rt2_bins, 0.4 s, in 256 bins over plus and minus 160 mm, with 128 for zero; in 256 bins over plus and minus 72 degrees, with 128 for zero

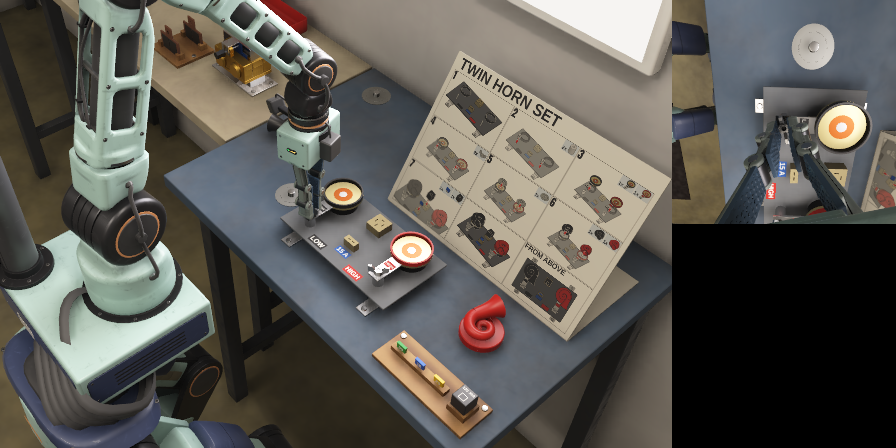R 363 -14 80, -1 0 -100, 96 29 -1, 12. Base. Camera -252 -791 1056, 46 52 -72, 76 -65 1

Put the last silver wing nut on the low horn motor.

0 127 128 128 127 128 37 255 128 128 128
